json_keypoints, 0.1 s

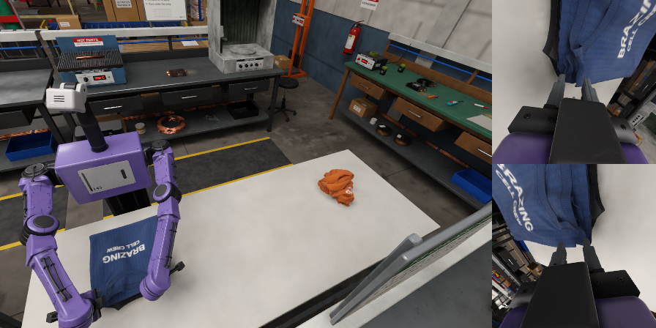R 566 -111 918, -53 0 -85, 85 0 -53, 34. L 565 111 919, -53 0 -85, -85 0 53, 34. Base. Camera 1043 197 1909, -65 36 -67, 43 90 7
{"right": {"points": [629.0, -111.3, 1019.5, 542.7, -111.2, 931.9, 588.5, -111.1, 903.4]}, "left": {"points": [628.3, 110.5, 1020.6, 542.1, 110.6, 932.8, 588.1, 110.6, 904.3]}, "base": [0.0, 0.0, 0.000]}

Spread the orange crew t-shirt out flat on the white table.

{"right": {"points": [628.1, -111.5, 1044.0, 551.4, -111.1, 947.9, 600.0, -110.9, 924.3]}, "left": {"points": [627.3, 111.4, 1045.1, 550.9, 110.9, 948.7, 599.6, 110.8, 925.2]}}
